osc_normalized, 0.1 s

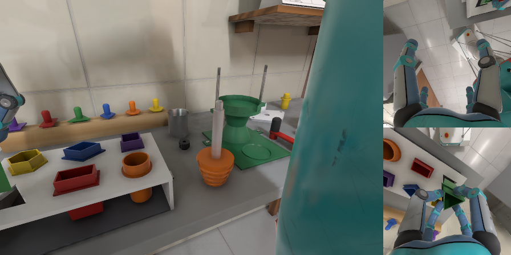R 409 -85 158, -1 5 -100, 72 69 3, 26, tips 0 -17 122, 24 0 123, 0 21 123, -17 0 121. L 395 139 329, 0 0 -100, 0 -100 0, 126, tips 0 73 123, 73 0 123, 0 -73 123, -73 0 123. Base. Head -56 25. Camera 129 -76 242, 50 -75 -43, -83 -56 0

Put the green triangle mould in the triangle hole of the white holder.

[0.004, -0.002, -0.030, -0.002, -0.009, 0.000, 0.83, 0.000, 0.000, 0.000, 0.000, 0.000, 0.000, 0.000, 0.000, 0.000, 0.000, 0.000, 0.000, 0.000, 0.000, 0.000, 0.000, 0.000, 0.000, -1.00, 0.000, 0.000, 0.000, 0.000, 0.000, 0.000, 0.000, 0.000, 0.000, 0.000, 0.000, 0.000, 0.000, 0.000, 0.000, 0.000, 0.000]
